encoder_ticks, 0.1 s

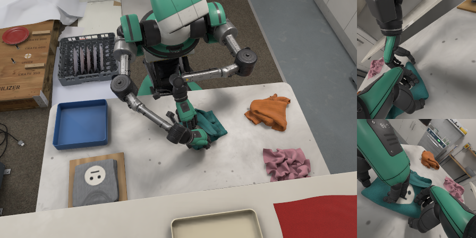R joints 107 18 -72 54 109 -83 -66, 665 -32 22, 0 0 -100, -17 99 0, 41, tips 15 18 124, 21 74 126, 4 75 125, -13 76 122, -28 78 109. L joints 113 13 -88 102 53 -98 97, 557 -63 20, 0 0 -100, -98 -20 0, 42, tips 15 -18 124, 21 -75 125, 4 -75 125, -12 -75 122, -28 -77 109. Torso joints 61. Base. Camera 1168 -263 1093, -51 15 -85, 25 97 2
3260,2257,1228,2658,3285,1105,1293,41,15,18,124,21,74,126,4,75,125,-13,76,122,-28,78,109,3336,2197,1050,3207,2652,935,3148,42,15,-18,124,21,-75,125,4,-75,125,-12,-75,122,-28,-77,109,61,0,0,2048

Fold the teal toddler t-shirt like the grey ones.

3257,2254,1227,2654,3282,1107,1289,42,15,18,124,21,75,126,4,75,125,-12,76,122,-28,78,109,3334,2199,1048,3208,2650,937,3148,42,15,-18,124,21,-76,125,4,-76,125,-12,-76,122,-28,-77,109,61,0,0,2048
